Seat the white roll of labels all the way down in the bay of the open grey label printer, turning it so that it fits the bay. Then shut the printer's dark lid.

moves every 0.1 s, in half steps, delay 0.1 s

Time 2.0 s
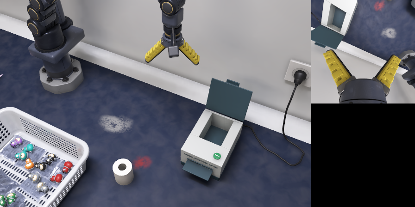C550 R504658422499600492401500511088e465599452

hold
R494516492497506504500
R485540479493516513500
R470568463486528521500
R459590454478536527494
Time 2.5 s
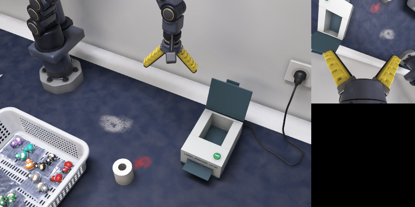C550 R500669416487598485404491526085e468604450

R451600446472538530500
R448604446466538530486
R444604446459534530500
R442600446455528527495
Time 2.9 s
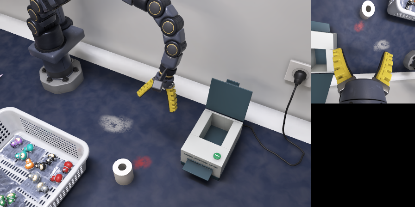C550 R490688406463588470416482551070e475620446

R442604446451522527500
R445604449445514525500
R453598454447506520500
R464586464453498513500
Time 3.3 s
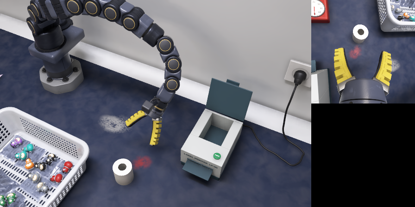C550 R477712394443561444426492567068e479645444

R477566476463494507500
R488542486477494503500
R494524492489496501500
hold
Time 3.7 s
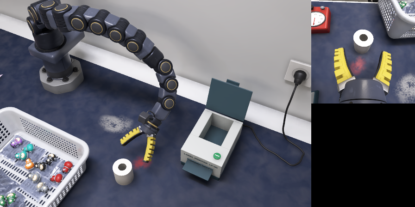C550 R475720391444550434424500565068e479658444

hold
hold
hold
R491514491
R481530480
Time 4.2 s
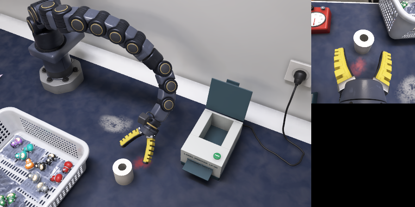C550 R474722390444550434424500564068e478659443

R471544470
R469548464
R471538470
R482522478500500500460
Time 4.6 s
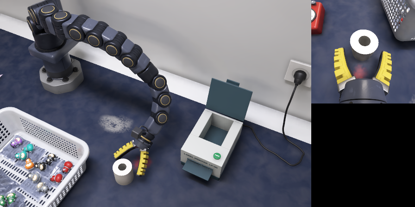C550 R468730384444550434424500565068e475667436

R491510487500500500460
R495504494500500500460
R499502498500500500490
R500502500500500500490
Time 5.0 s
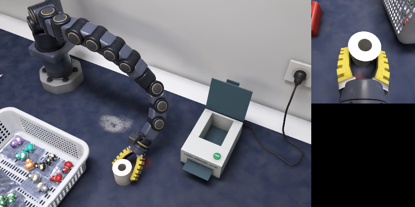C550 R467732382444550434424500565052e474668435

R500502500500500500490
hold
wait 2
R503472501498498492500
R508442503495498480500
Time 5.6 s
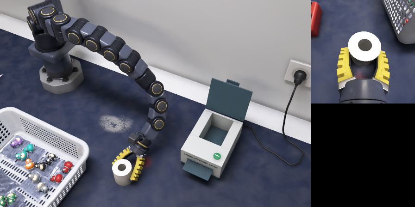C550 R467731382444550434424500565052e474665435

R513422504490500462500
R519418506486500445500
R524418508487504435500
R534420514494508429500
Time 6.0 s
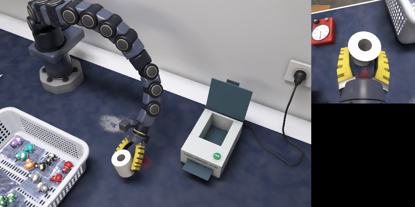C550 R470715383463559429428530563052e472643443

R550430520500510428500
R564442524504512428500
R579454528512516429500
R588468532519518430500
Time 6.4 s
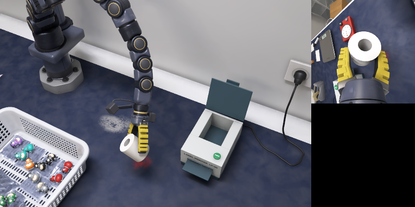C550 R482701388493572431458561568052e469627450

R597482537525520434500
R598494538531524437500
R605502539536528442500
R607504540540530446500
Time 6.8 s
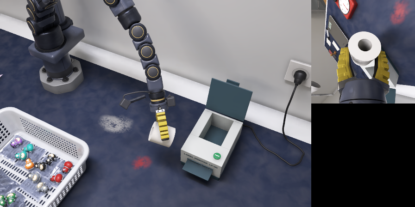C550 R505698396523582448506553585052e469623447

R611508543546532453500
R611512543548534458500
R599514537545532464500
R581516531537526475500
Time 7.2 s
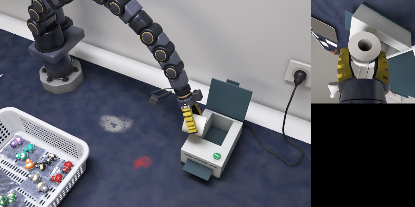C550 R526700404538586467536519591052e476629442

R561512523523518484500
R542510517514510493500
R520506508
R508502503501500497500
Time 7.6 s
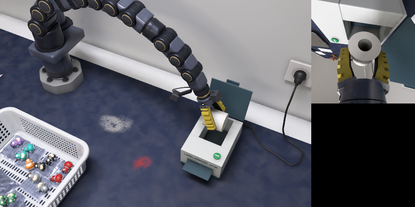C550 R537702408543587476548500588052e481635443

hold
R500498500500500500500
R499500498
R499510498
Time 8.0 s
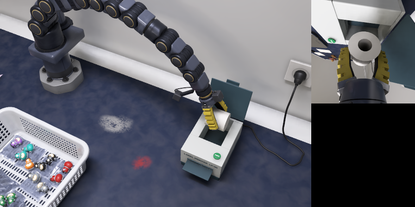C550 R538702409544587476548500588052e480635443

R499524498
R500542500
R500558500
R500564500
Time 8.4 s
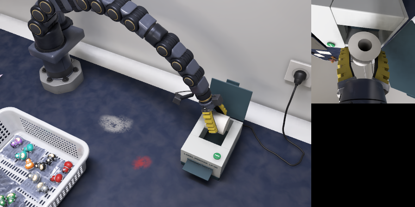C550 R538709408544587476548500588052e482641443

R498566501
R498554501
R500540500499500498510
R500524500500500500506
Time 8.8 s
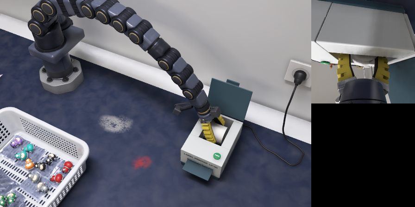C550 R538723408544586476547500588053e483650442

hold
hold
hold
hold
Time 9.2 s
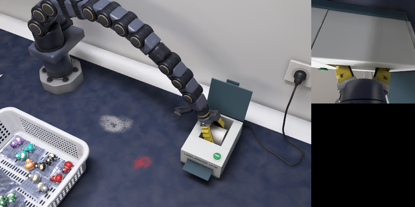C550 R538724408544587476547500588058e484651442

R496480502
R491458504499500498500
R483430511
R477406516499502498460
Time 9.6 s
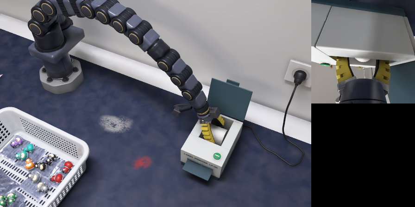C550 R536718409544586476548500588058e481643443

R470390524498502496460
R466386530497500495460
R465384538497500495460
R470392547498500496479
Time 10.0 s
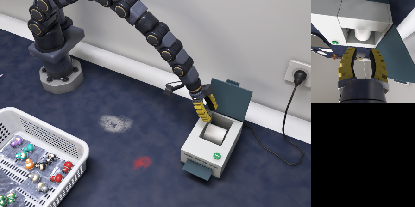C550 R530695415547584474548500588015e472620448

R492410569498500496500
R519434591498502496500
R541468605498502496500
R557490604
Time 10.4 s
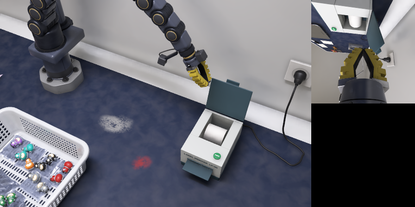C550 R530677431549583473549500587000e470608464

R567526580
R569554548
R556564514
R538562490
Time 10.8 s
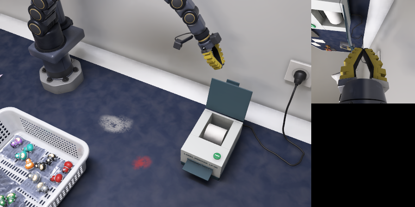C550 R545686446550582472549500587000e481618473

R522544482
R514526488
R506512495
R501504497
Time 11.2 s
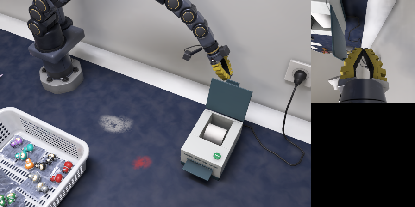C550 R548693443550582472549500587000e485625470

hold
hold
R492490484
R483482466
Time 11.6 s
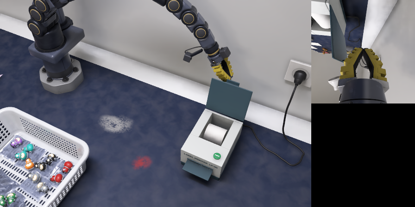C550 R548692442550582472549500587000e484624469

R471482447
R462488434
R456502421
R455516420
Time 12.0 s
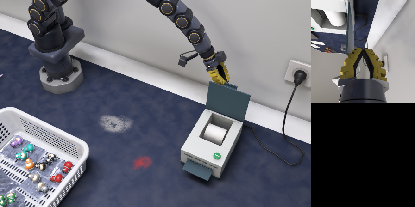C550 R541689430550582472549500587000e479621459

R458530425
R460542429
R462556434
R466562441
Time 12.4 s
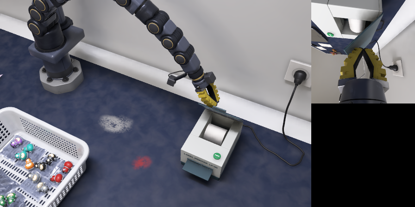C550 R531698413550582472549500587000e474626446

R473564451
R479558463
R488548481
R494538492
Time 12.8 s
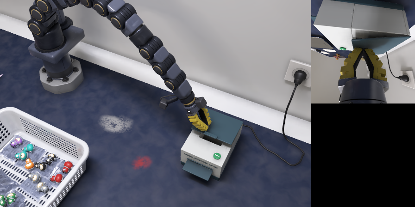C550 R527710405550582472549500587000e473636438

R498522496
R498514496500500500500
hold
hold
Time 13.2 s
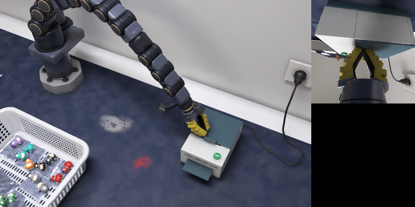C550 R527712405551581472549500587000e473637438

R496490500
R493464504501500502540
R488432508500500500540
R479420513500500500540
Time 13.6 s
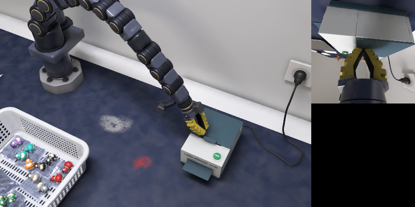C550 R526707405550582472548500587009e470630439

R471420514500500500540
R468428516500500500540
R477442512500500500540
R485466510501500502520
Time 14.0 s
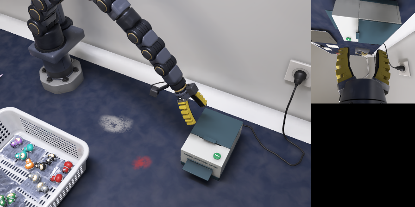C550 R520691408550582472549500587080e463617442

R494482505
hold
R499500498
hold
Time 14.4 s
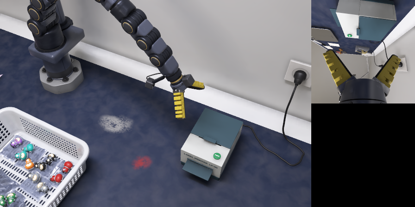C550 R518687409550582472549500587088e462615443

R500500500
hold
hold
hold
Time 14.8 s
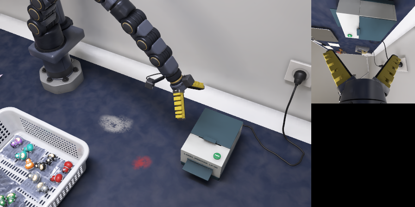C550 R518687409550582472549500587088e462615443

hold
hold
hold
hold
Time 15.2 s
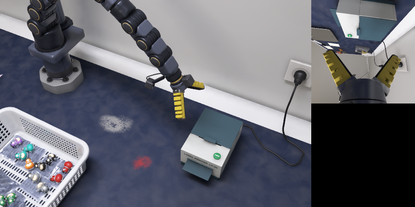C550 R518687409550582472549500587088e462615443

done
